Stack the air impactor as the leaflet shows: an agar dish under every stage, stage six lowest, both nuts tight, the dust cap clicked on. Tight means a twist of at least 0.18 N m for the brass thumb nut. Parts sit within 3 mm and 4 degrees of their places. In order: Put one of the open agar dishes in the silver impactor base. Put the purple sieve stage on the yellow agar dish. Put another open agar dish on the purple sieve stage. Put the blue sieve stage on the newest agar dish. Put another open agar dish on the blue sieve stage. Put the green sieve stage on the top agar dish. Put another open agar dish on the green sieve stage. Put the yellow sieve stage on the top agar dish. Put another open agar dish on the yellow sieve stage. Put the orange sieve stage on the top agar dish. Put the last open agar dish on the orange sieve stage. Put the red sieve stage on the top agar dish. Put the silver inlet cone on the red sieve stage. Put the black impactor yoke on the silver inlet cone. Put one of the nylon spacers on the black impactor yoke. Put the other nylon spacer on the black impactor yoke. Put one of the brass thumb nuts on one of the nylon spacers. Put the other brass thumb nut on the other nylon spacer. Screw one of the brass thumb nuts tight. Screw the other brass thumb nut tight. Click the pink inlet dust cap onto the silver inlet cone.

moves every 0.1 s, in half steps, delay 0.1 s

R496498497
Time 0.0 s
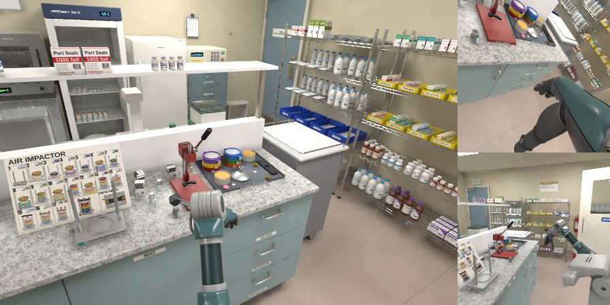C527 R496648399501600501534499594096t515488623i521606624m504606625r487607622l472604602e495653314

R496496497
R496492499e500494500
R498486500e500488500
R498478498e500482500
R498472498e500474500
R496464497e500468502
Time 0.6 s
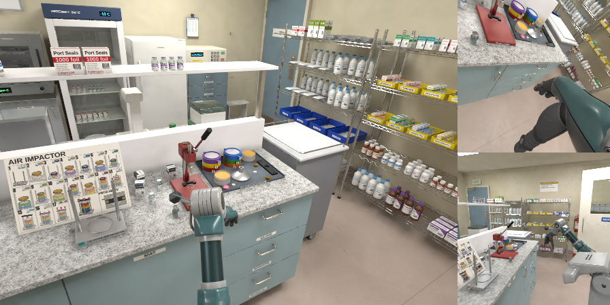C527 R496645399500600501534499594096t515488623i521606624m504606625r487607622l472604602e495651314

R496458499e500462502
R496454499e500458502
R496448499e498452502
R496446497e496450501
R496448497e496454501
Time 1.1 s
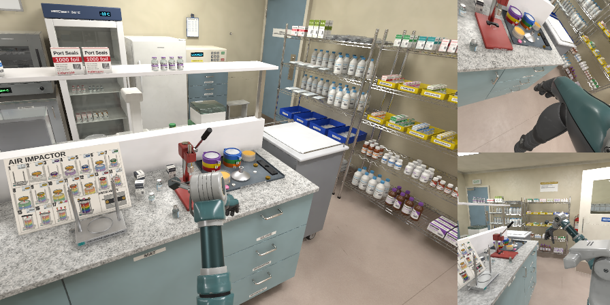C527 R496632399500600501534499594096t515488623i521606624m504606625r487607622l472604602e495637315

R496456497e498458502
R498460500e500464502
R498460500e502462500
R496454499e500456500
R496452497e500456500
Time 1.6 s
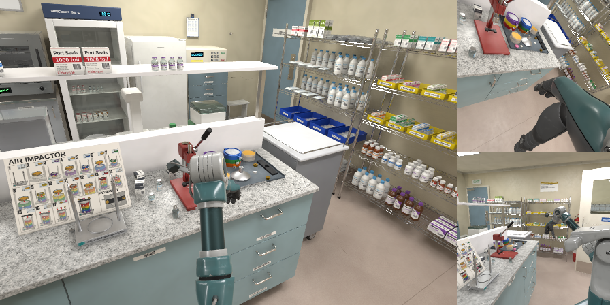C527 R496621400500600500534499594096t515488623i521606624m504606625r487607622l472604602e494625315

R496452497e500456502
R496454497e500456502
R496456497e500458500
R496458497e500462500
R496460499e500462502
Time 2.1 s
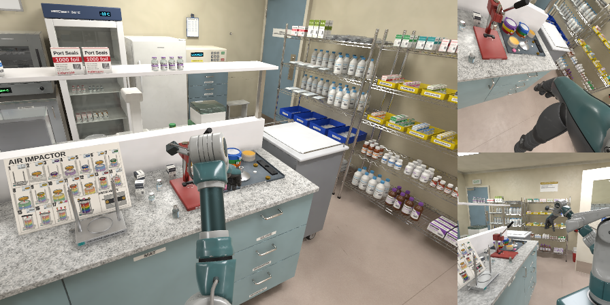C527 R496609399500600500534499594096t515488623i521606624m504606625r487607622l472604602e494614315

R496460499e500462502
R496460499e500462500
R496458497e500462500
R496458497e500460500
R496458497e500460500
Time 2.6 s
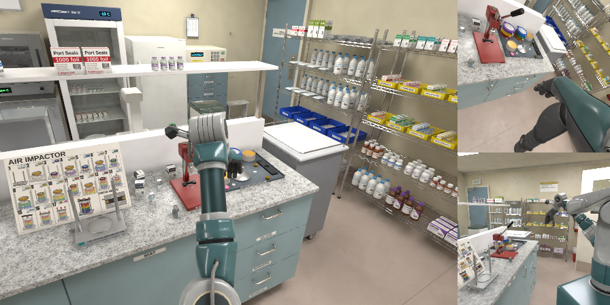C527 R496598399500600501534499594096t515488623i521606624m504606625r487607622l472604602e494603315

R496458497e500462502
R498458498e500462502
R496460497e502462502
R496458497e500458500
R496458499e500460502
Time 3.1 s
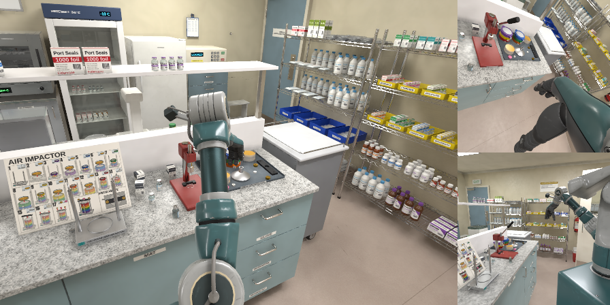C527 R496588399500600501534499594096t515488623i521606624m504606625r487607622l472604602e495594315

R496456499e500458502
R496452497e500456502
R496452497e500456500
R496452497e498456502
R496458497e500460500
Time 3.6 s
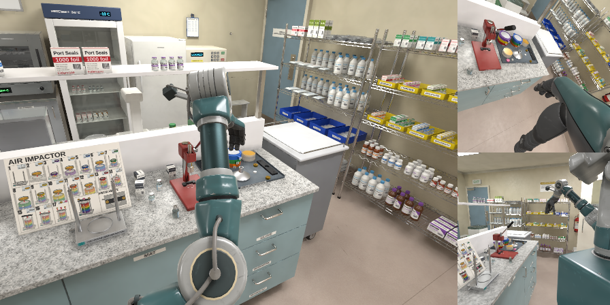C527 R496576399500600501534499594096t515488623i521606624m504606625r487607622l472604602e495583315

R496458497e500460500
R496458499e500460502
R496454499e500458502
R496456497e500458500
R496458497e500460500
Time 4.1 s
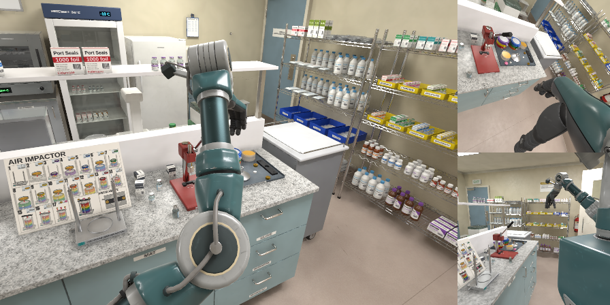C527 R496565400500600501534499594096t515488623i521606624m504606625r487607622l472604602e495571315

R496458497e500460502
R496458497e502460502
R494464497e504464499
R496472497e506470499
R496478497e502478500
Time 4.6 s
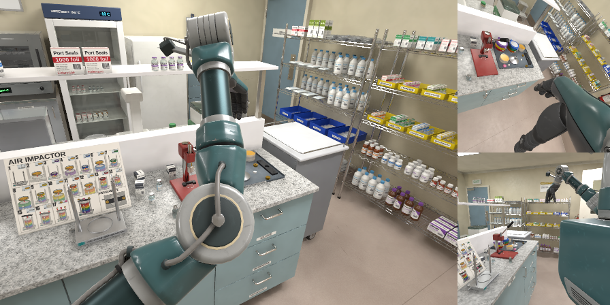C527 R496554399500600501534499594096t515488623i521606624m504606625r487607622l472604602e495560315

R496484497e500486502
R496490497
hold
hold
hold
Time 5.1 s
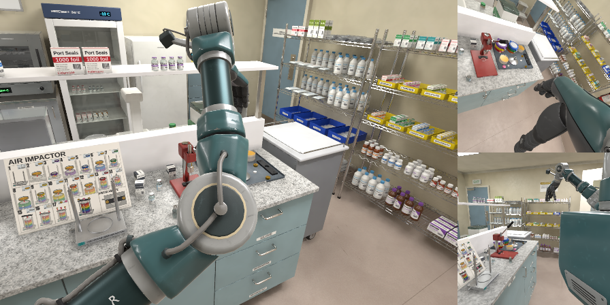C527 R496551399500600501534499594096t515488623i521606624m504606625r487607622l472604602e495557314

E497501
E482507
E456518
E424532
E393545
E368555
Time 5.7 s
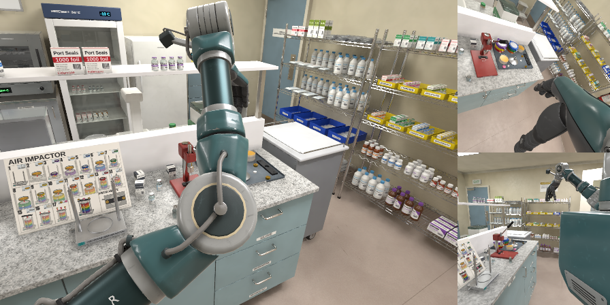C527 R496551399500600501534499594096t515488623i521606624m504606625r487607622l472604602e495557314

E350562
E341565
E342565
E353561
E373553
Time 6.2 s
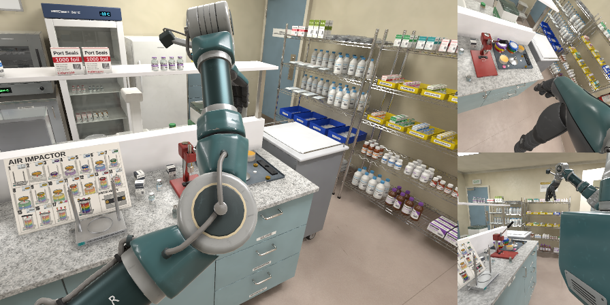C527 R496551399500600501534499594096t515488623i521606624m504606625r487607622l472604602e495557314

E400541
E433528
hold
hold
hold
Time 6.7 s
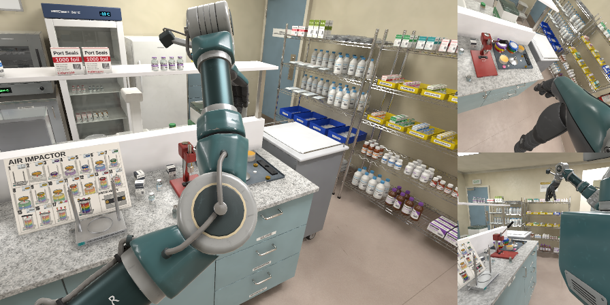C527 R496551399500600501534499594096t515488623i521606624m504606625r487607622l472604602e495557314

hold
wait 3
R496500499
R491502504501500502500
R483506510506498508500
R475512518511498515500
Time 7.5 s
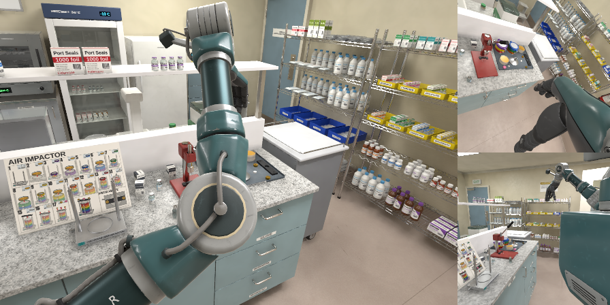C527 R495552400499600501533499594096t515488623i521606624m504606625r487607622l472604602e495557315

R466518526513498522500
R455520532515498531500e509528504
R443520535517498538500e512534503
R435518535519498546500e511542505
R429516535520500557500e513552505
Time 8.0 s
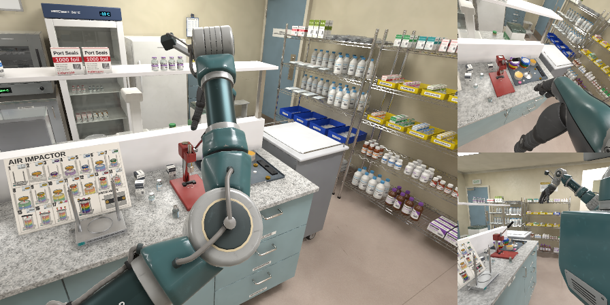C527 R481557410468593516532495595096t515488623i521606624m504606625r487607622l472604602e498566316

R424510532520500567500e514560504
R423500526517500577500e515564500
R428490516513502586500e513570497
R434476508510504596500e514572493
R449466499506502605500e516576486
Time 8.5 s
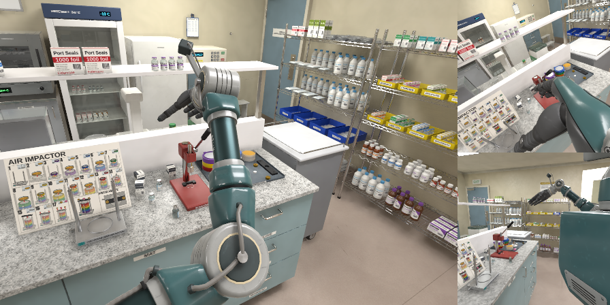C527 R461554417416546528534506594096t515488623i521606624m504606625r487607622l472604602e502583315

R470456488499502614500
R497452481491500622500
R525452474488498627500e508588471
R553458470484494632500e507582465
R581470467481492638500
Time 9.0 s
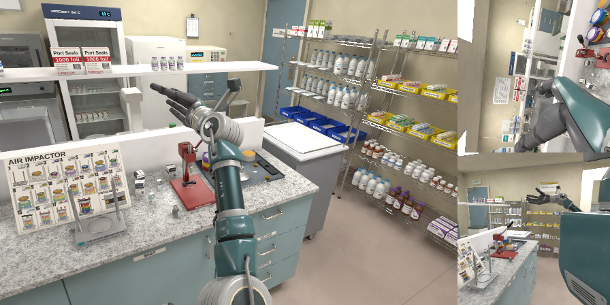C527 R461540413415456528512536592096t515488623i521606624m504606625r487607622l472604602e504600310

R606492466478488641500
R623516464478486641500
R633542464478484641500
R634570460480482641500
R628598459482484642500
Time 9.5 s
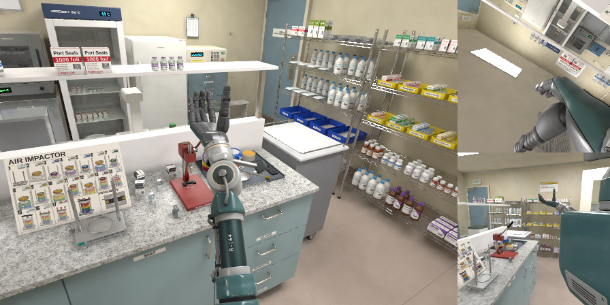C527 R496541404511409539450529582096t515488623i521606624m504606625r487607622l472604602e506619297

R617622456484488641500e490558433
R597638451485490637500e491548430
R576650445488496633500e491542430
R552658441488502627500e491534432
R529658435489506621500e491526432
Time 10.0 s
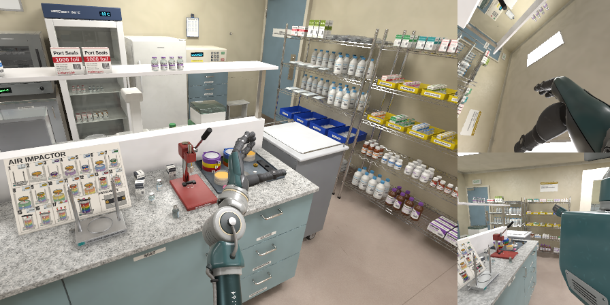C527 R526579392583484553445464576096t515488623i521606624m504606625r487607622l472604602e504633278

R506654427489512615500e491520432
R489644423487518606500e492514436
R474634419483522597500e493508440
R462620416483524589500e492502442
R456606416482526578500e494498445
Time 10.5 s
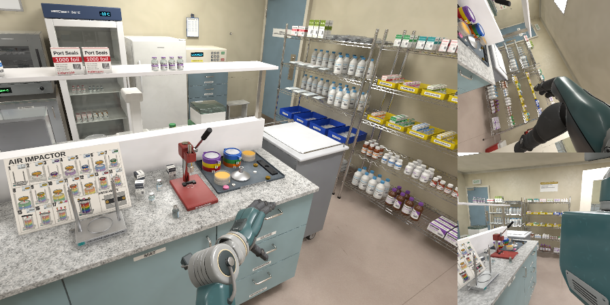C527 R525621372563567539505446584096t515488623i521606624m504606625r487607622l472604602e502638261

R452592415480528569500e496494451
R449578419478528560500e499492456
R450562423479526550500e497490462
R455550428479524542500e498490467
R459540436480522536500e499492471
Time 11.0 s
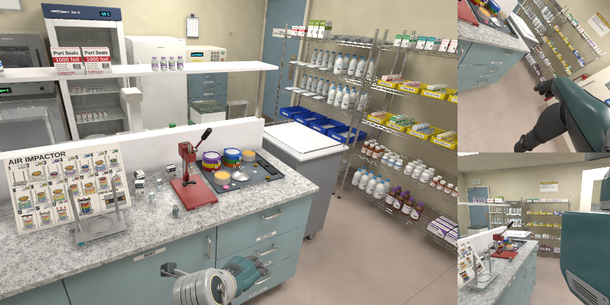C527 R510646348518597513552479583096t515488623i521606624m504606625r487607622l472604602e500636246

R465532445482518528500e500492475
R470524455486514521500e499492479
R476516467490512514500e498494485
R483508477491508510500e500496492
R490504489e501496496
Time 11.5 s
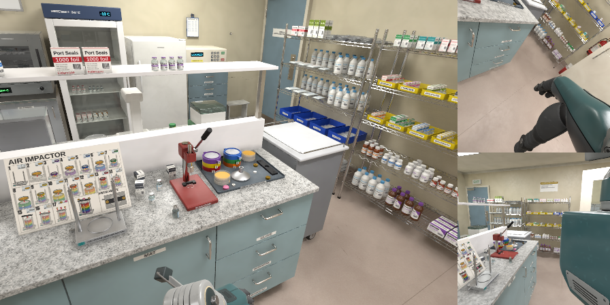C527 R502652337501600501564499577096t515488623i521606624m504606625r487607622l472604602e499635241

hold
hold
R496498499
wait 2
B500498502
B500496504
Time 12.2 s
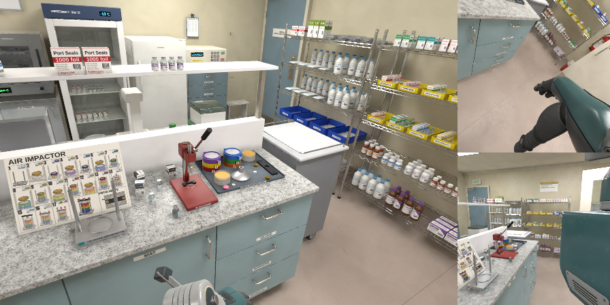C527 R502652337500600500564500577096t515488623i521606624m504606625r487607622l472604602e500635241

B500494507
B500492509
B500489512
B500486514
B500484517
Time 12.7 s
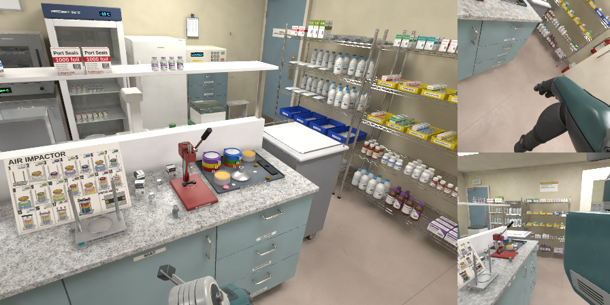C527 R504652339500600500562500579096t515488623i521606624m504606625r487607622l472604602e504635243

B500482519
B501481522
B501479524
B501476526
B500474528
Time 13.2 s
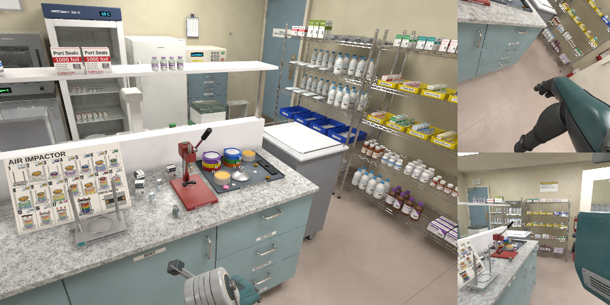C527 R508652345500600500554500584096t515488623i521606624m504606625r487607622l472604602e517635251

B501472530
B501470532
B501468535
B501466537
B501464539
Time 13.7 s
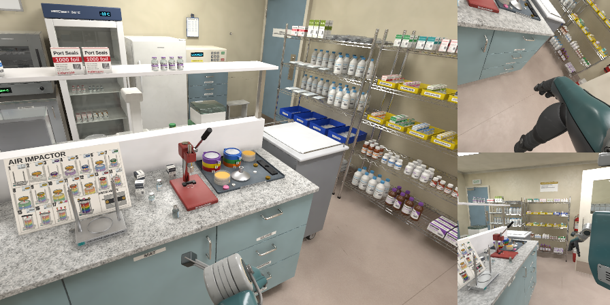C527 R513652355500600500544500590096t515488623i521606624m504606625r487607622l472604602e533635262

B501463540
B502461542
B502460544
B502458546
B502457548
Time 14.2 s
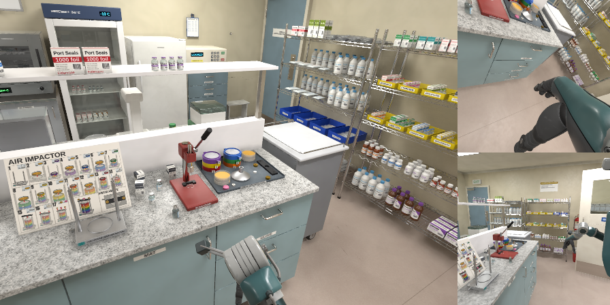C527 R517652366500600500530500595096t515488623i521606624m504606625r487607622l472604602e549635275

B502455549
B502454550
B502452551
B502451553
B502451554
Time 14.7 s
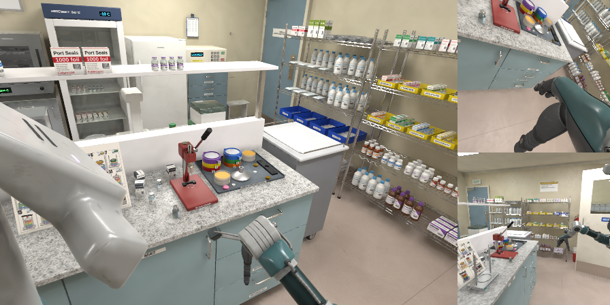C527 R520652382500600500512500599096t515488623i521606624m504606625r487607622l472604602e567635298

B503450555
B503449556
B503448557
B503447557
B503446558
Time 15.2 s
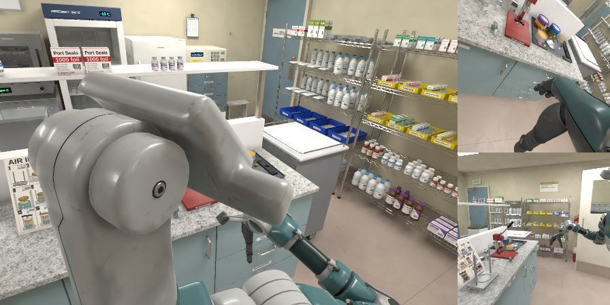C527 R519652402500600500489500599096t515488623i521606624m504606625r487607622l472604602e586635334

B503446559
B503446559
B503446559
B503445560
B503445560
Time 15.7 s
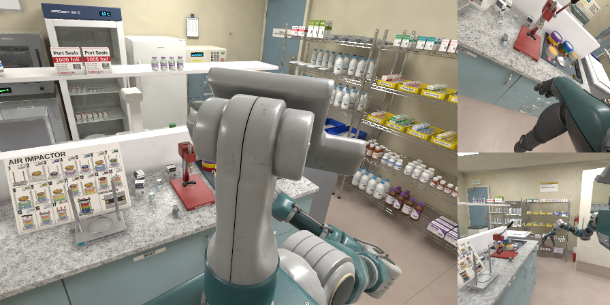C527 R515652419500600500470500595096t515488623i521606624m504606625r487607622l472604602e593635362

B503445560
B503446559
B503446559
B503446559
B503446559
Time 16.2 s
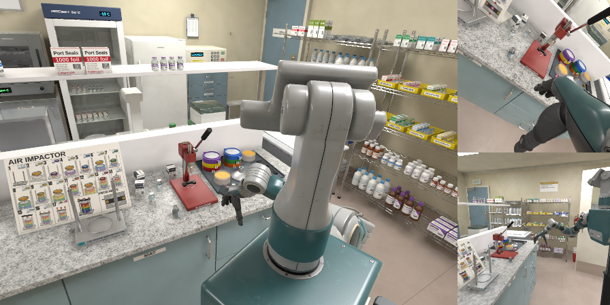C527 R507652436500600500450500587096t515488623i521606624m504606625r487607622l472604602e595635398

B502446559
B502447558
B503448557
B503449556
B503449555
